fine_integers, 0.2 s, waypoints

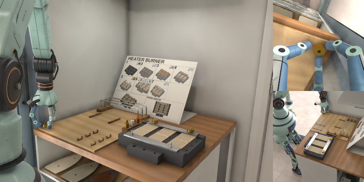R 307 308 25, -1 8 -100, 13 99 8, 33, tips 0 -25 146, 21 12 146, -21 12 147. Base. Camera -246 -577 405, 77 59 -24, 61 -79 2
30664,30764,2497,-2020,-31222,-1250,3318,0,-2500,14639,2122,1199,14645,-2106,1232,14656,0,0,0

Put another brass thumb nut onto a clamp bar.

30651,30758,2518,-2023,-31225,-1257,2425,0,-2100,14639,1772,999,14645,-1756,1032,14656,8,-4,0
